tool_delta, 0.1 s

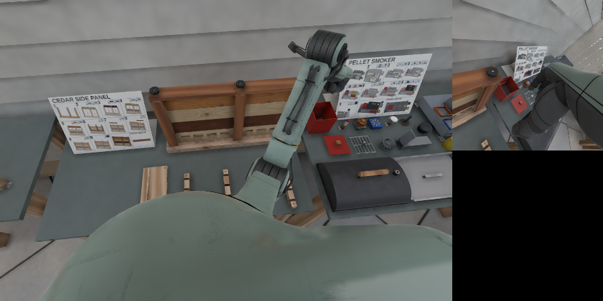R 318 542 541, 0 100 2, 82 -1 57, 60, tips 19 2 149, 19 110 150, 8 53 89, -13 49 80. Base. Head -24 60. Camera 1688, 0 86 50, 100 0 0

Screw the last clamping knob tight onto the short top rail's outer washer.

R496498501501499500501t500500500i500500500m500500501r500500500 B500500500
